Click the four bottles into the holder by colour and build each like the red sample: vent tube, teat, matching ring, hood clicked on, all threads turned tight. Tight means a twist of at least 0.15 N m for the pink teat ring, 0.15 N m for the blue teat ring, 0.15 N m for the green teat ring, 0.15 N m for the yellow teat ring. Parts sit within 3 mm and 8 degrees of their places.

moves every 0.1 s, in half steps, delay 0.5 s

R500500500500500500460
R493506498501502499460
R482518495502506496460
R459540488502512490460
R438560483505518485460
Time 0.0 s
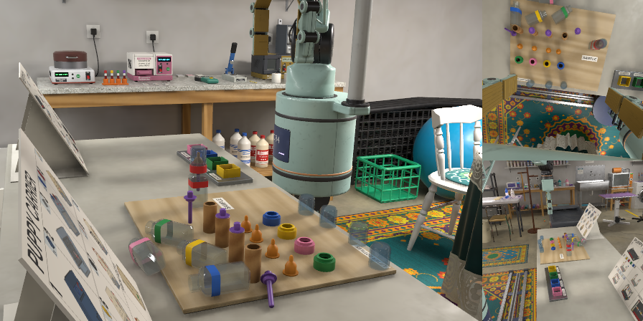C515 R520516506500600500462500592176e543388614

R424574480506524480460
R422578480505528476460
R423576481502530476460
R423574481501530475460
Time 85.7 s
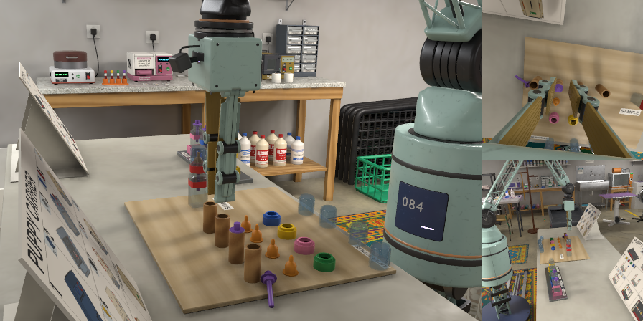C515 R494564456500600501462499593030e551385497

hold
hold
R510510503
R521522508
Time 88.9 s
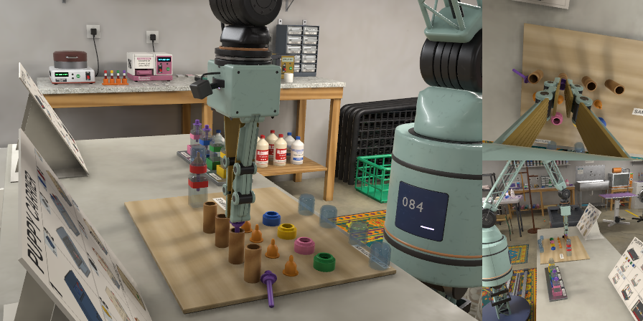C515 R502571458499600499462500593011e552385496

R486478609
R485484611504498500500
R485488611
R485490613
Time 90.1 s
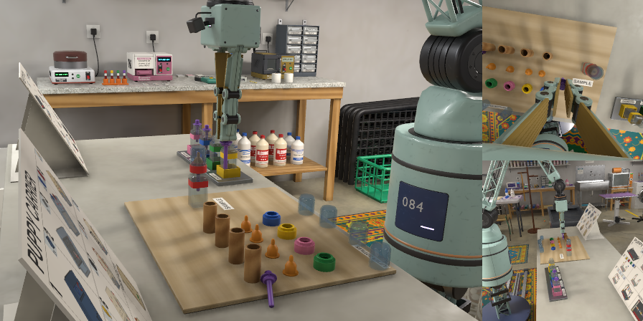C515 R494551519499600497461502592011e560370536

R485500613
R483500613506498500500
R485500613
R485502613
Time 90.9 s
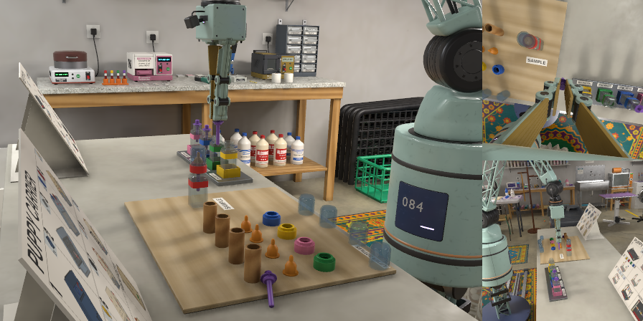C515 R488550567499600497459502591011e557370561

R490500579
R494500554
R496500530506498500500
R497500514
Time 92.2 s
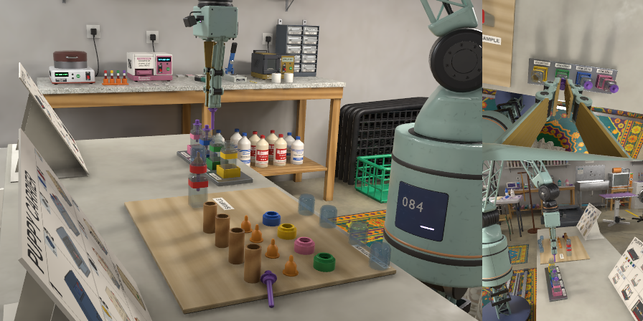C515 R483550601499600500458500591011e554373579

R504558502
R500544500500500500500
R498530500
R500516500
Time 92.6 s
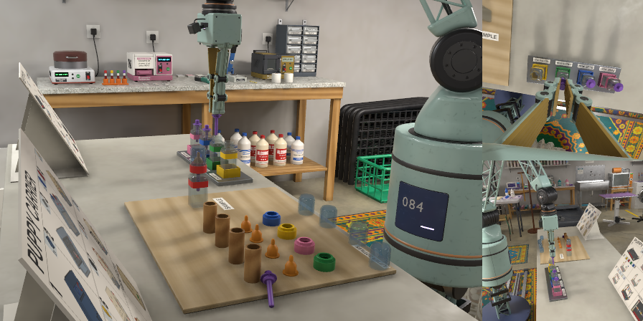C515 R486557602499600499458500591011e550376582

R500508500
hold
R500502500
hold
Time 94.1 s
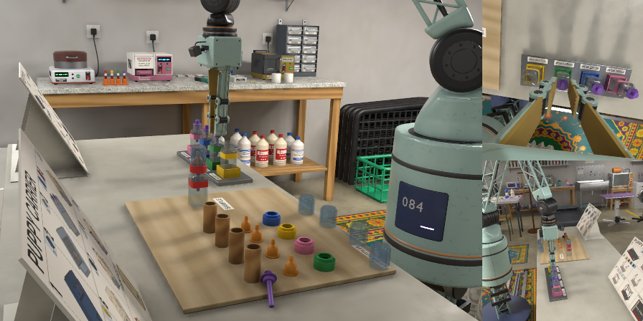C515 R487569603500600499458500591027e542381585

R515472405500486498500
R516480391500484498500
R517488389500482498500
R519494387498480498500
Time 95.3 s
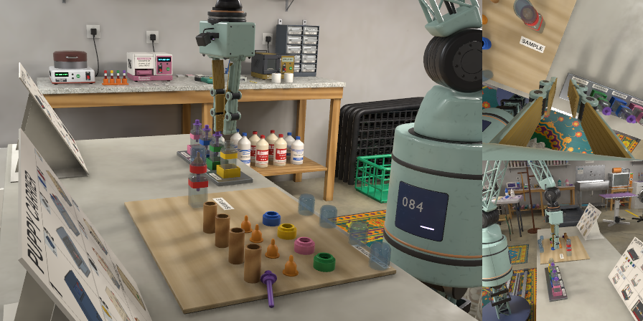C515 R494559555500600503435498576027e552372554

R517508387496476498500
R517510385496476496500
R519512387496476496500
R517514387494476498500
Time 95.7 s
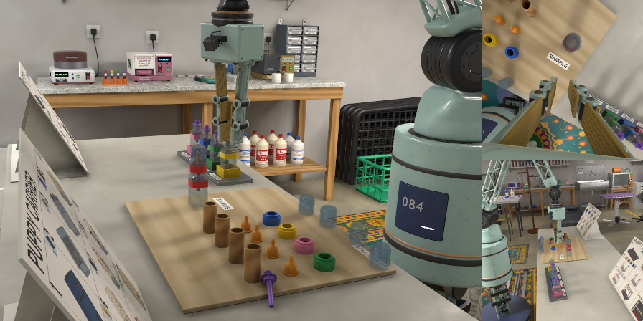C515 R498560531501600504423498564027e554372540

R517514387494478498500
R519514389496478498500
R517514389496476498500
R519516387496476498500
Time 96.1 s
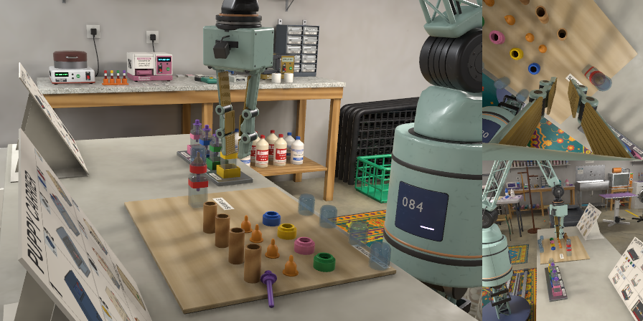C515 R501561510502600505414499551027e554375525

R517520387496478500500
R519520387496478500500
R519520387496480498500
R517522389496480498500
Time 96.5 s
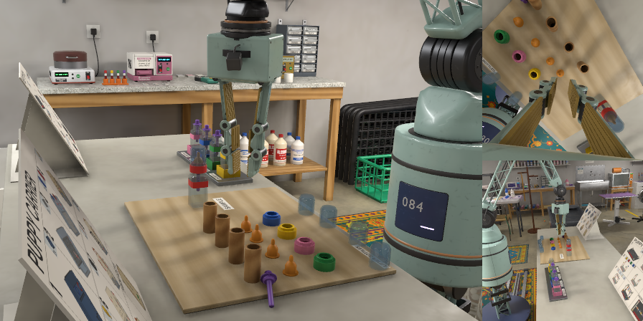C515 R506564483501600506406499533027e555378510

R517526389496480500500
R517528389496480500500
R516532391496482500500
R514536397496484500500
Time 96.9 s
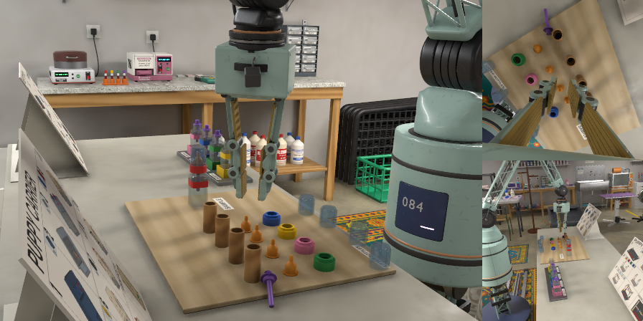C515 R509568462501600507402499519027e556384494

R513532415496486500500
R509528438496490500500
R505518464
R501510482496498500500
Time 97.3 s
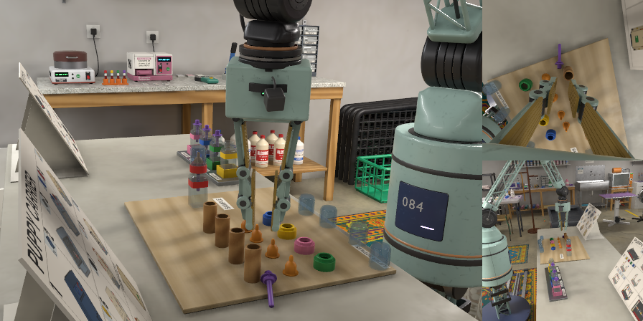C515 R513574436500600508400500503027e557392478

R501504492
hold
hold
R498500500
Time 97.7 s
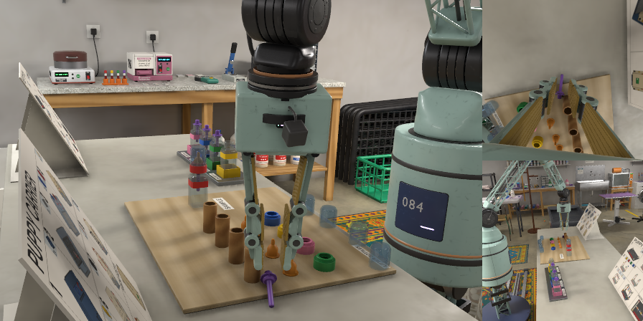C515 R515579423500600508400500496027e558398468

hold
hold
R499504510
R500510522
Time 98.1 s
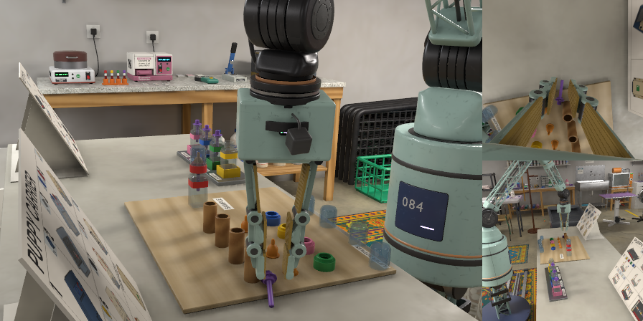C515 R515580421500600507400500495027e558399468

R499518536
R501526542
R500538532
R499544516
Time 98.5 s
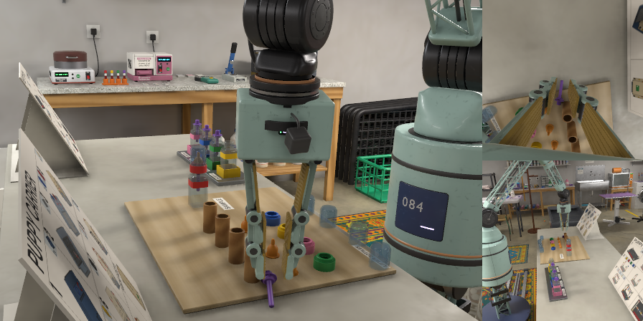C515 R515580421500600507400500495027e557399468

R500538504
R500526502
R500514502
R500508500
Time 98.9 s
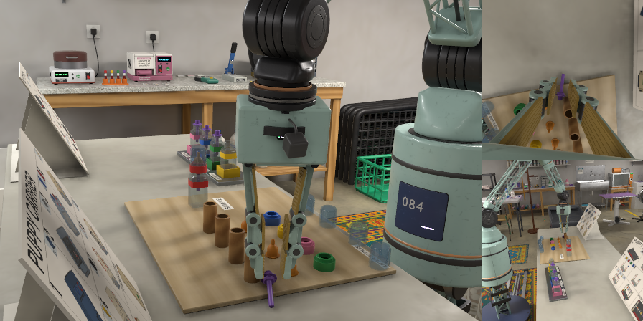C515 R515585429500600507400500495027e554400469

hold
R500500500500500500473
hold
R500500500
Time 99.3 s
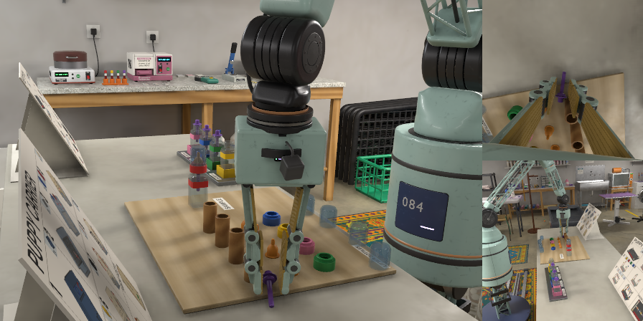C515 R515592430500600507400500495027e551404467

hold
hold
hold
hold
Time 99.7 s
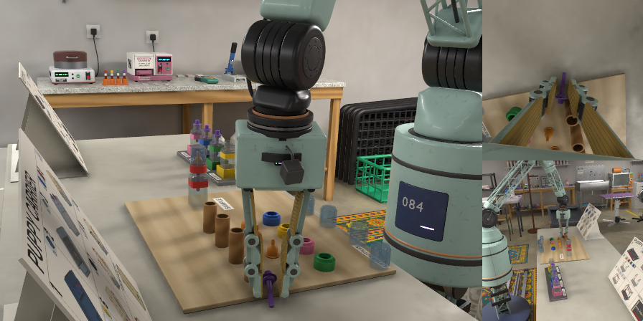C515 R515593430500600507400500495015e551404466

hold
R500484500
R500466500
R500444500
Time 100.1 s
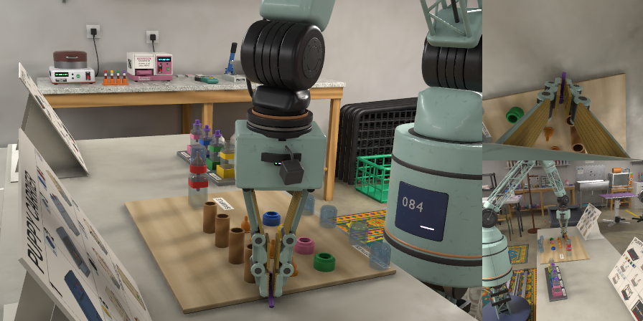C515 R515593430500600507400500495007e551404466

R498434502
R493430510502504500500
R484436521500510500500
R464450545498518498500
R445466568496526498500
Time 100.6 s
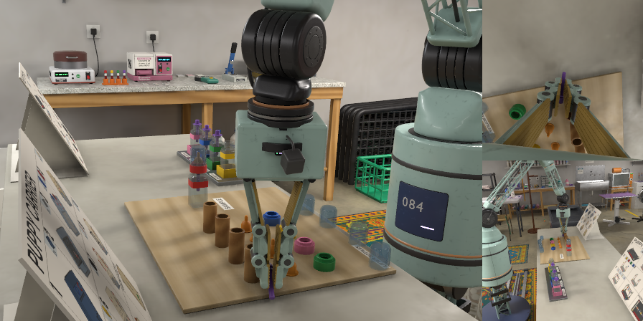C515 R515584430500600506400500495007e554399470

R432482581496530500500
R431492585496534502500
R433498583496536502500
R435502583498536504500
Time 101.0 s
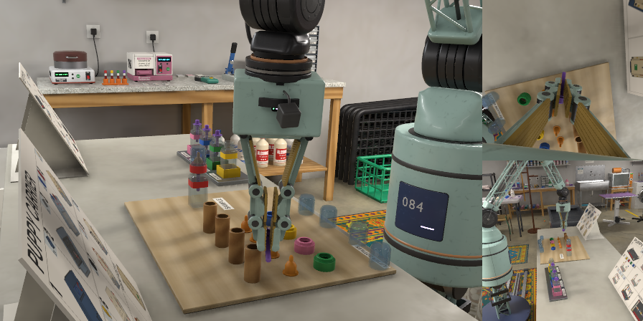C515 R511572435500600506400499503007e557391480

R436506579498536504500
R436510577498536506500
R436516577498536506500
R440518578498536506500
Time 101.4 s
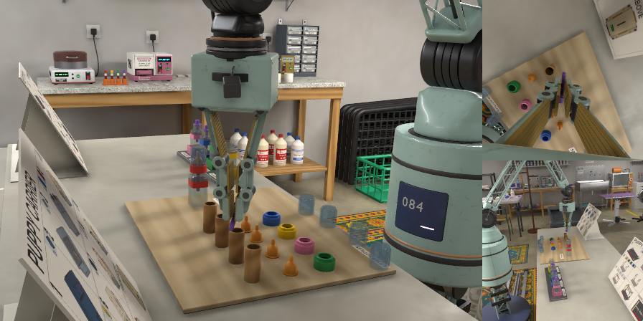C515 R497570453502600500404502527007e549388494

R438522579498536506500
R436528581500536506500
R436536579500536506500
R440542576500534506500
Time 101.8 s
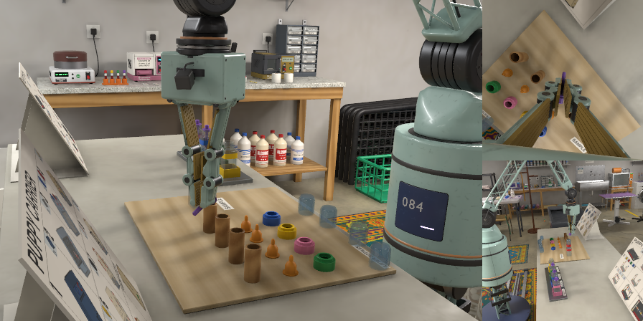C515 R481572472499600496416502555007e540389505

R449552564500528506500
R458560551500522506500
R476552528502516506500
R491536509
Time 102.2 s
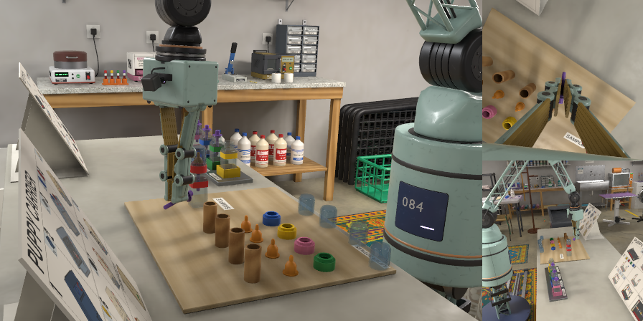C515 R468578489496600494434502575007e530393515

R500520500
R500512498502500502500
hold
R502502498
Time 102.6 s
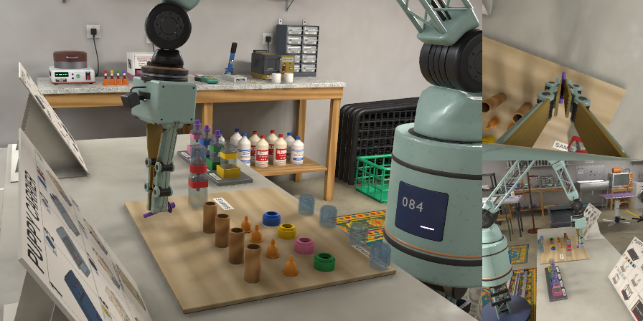C515 R460589498493600493445502584007e519400521

hold
hold
R500502498500500500518
hold
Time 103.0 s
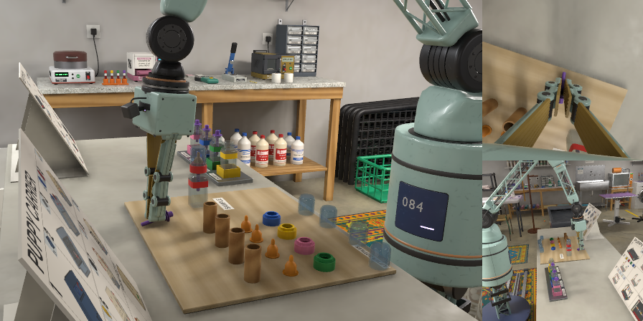C515 R460591498492600495446500584007e518402519

hold
hold
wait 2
R502494502500500500505
R502480502
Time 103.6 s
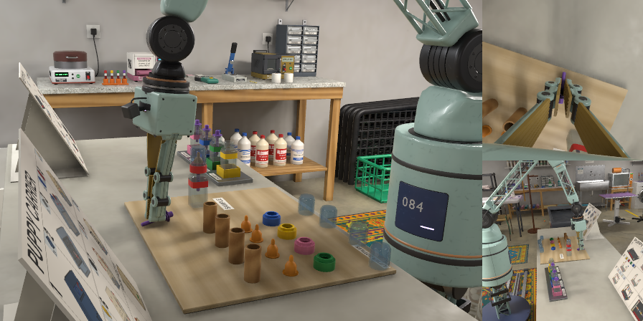C515 R460592498491600495446500584018e518402519

R506462504
R513448507500500498500
R517448509
R513462509
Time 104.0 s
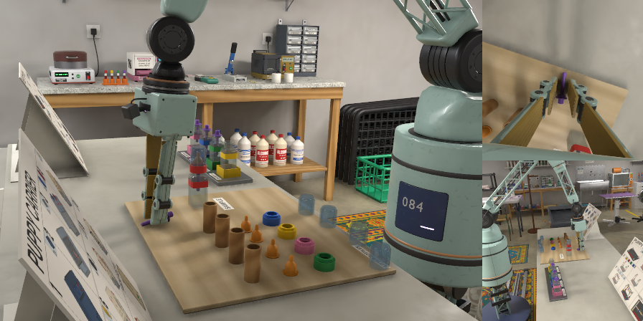C515 R461591498491600495446500584030e518402519

R508480507
R504492504
R504496502
hold
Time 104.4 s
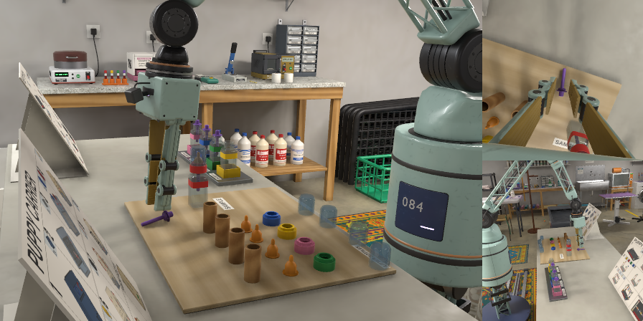C515 R463580500492600495446500584030e525395522

hold
hold
R512510507
R523520516
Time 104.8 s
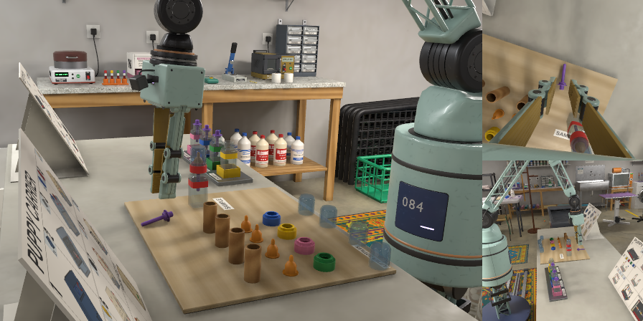C515 R464579500492600495446500584030e528392523

R529538520
R525550518
R513550509
R502540502
R500526498
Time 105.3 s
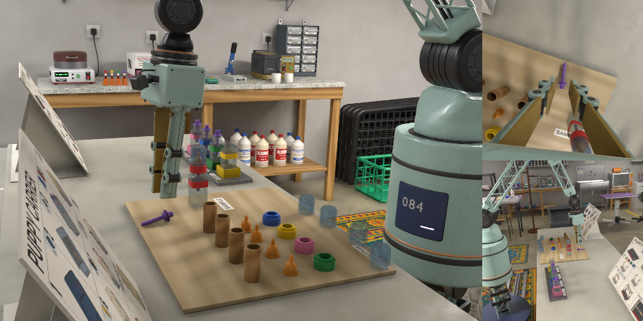C515 R466580501492600495446500584030e527393523

R498514498
hold
hold
hold
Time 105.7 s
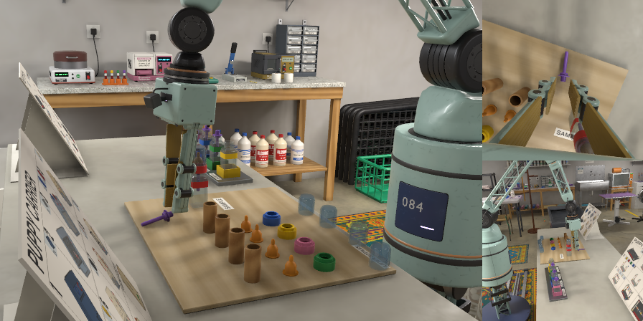C515 R470589504492600495446500584030e521398523

R500500500500500500478
hold
hold
hold
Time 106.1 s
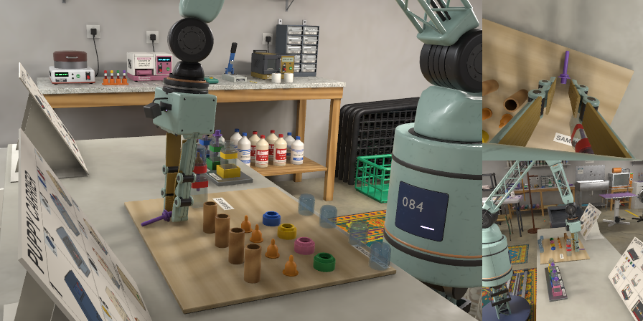C515 R470592504492600495446500584030e520399522

hold
hold
hold
R500500500500500500497
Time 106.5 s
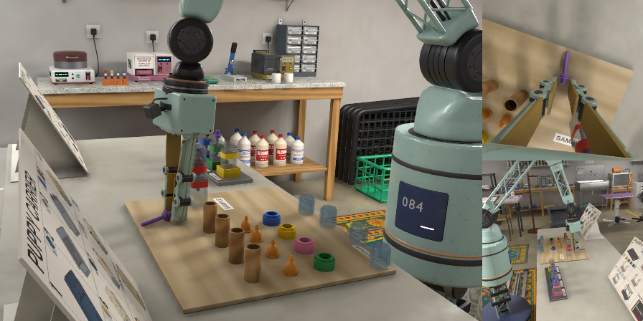C515 R470592504492600495446500584013e520399522

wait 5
R498486504502500498500
R491472509502500494500
R474456530507502487500
R458450553514502479500
R454448573518502471500
R460450581521504467500
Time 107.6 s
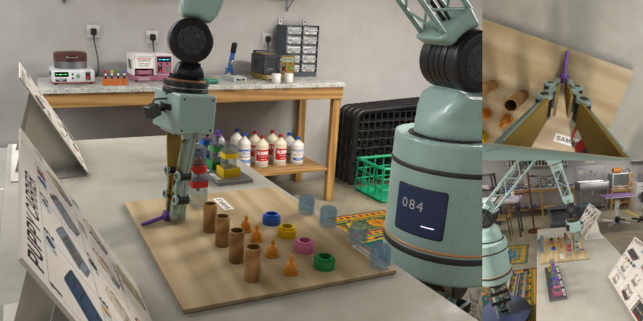C515 R469590504493600496446500584010e521399522

R467458584523504468500
R477462585523504468500
R488466583523504468500
R496468582523504468500
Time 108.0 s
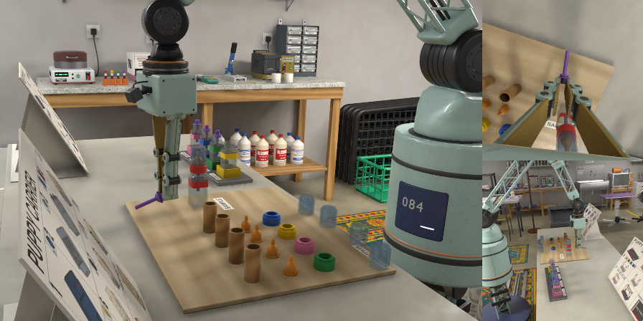C515 R462580516510599505447501585010e520398528

R504470581523502468500
R510472579523502466500
R518474578523502466500
R526476576523502466500
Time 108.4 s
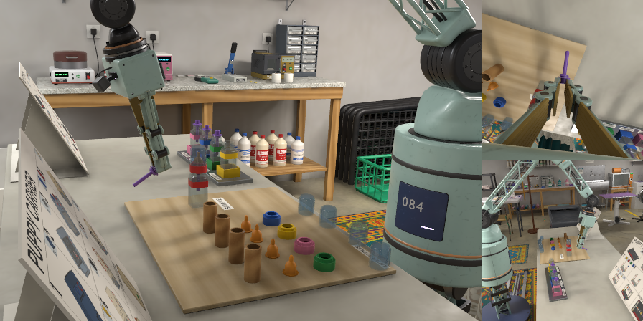C515 R458572532530594515450502587010e511406534

R536474575521502464500
R541474569521502464500
R549476570521502463500
R557476567521502464500
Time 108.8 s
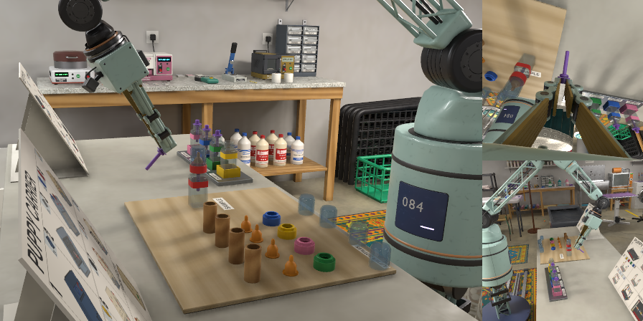C515 R459565549551582526453501588010e502415538

R565478563521502464500
R571476562519502463500
R576476558517502463500
R574476552517502467500
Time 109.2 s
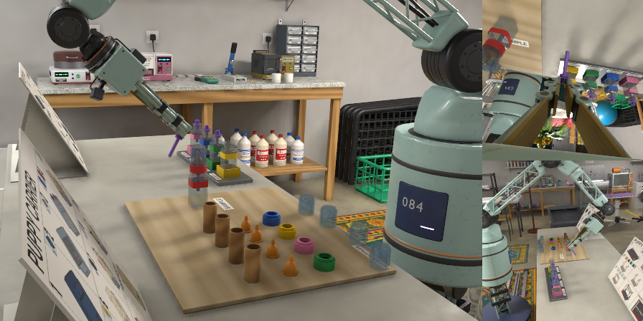C515 R468560564569564534455501589010e495424543

R557482537514502475500
R538488521507500483500
R519496510
R510496505502500494500
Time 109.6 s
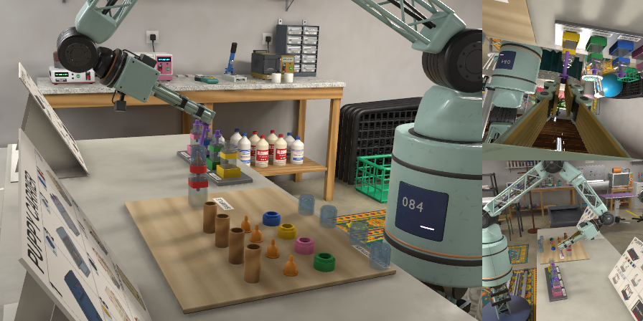C515 R483554577583541539457501591010e490431549

R504498502
hold
hold
hold
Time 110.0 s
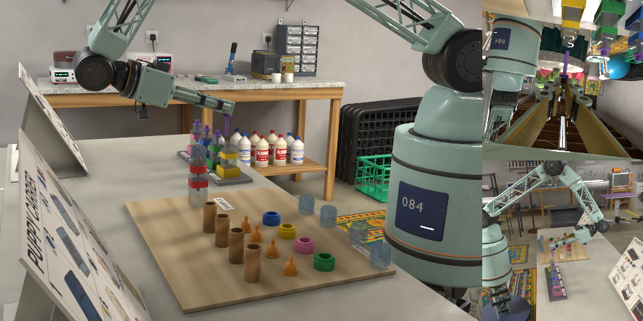C515 R492551583587528540458500591010e488433551

R502514500
R502528500
R500542500
R500552500502500500500
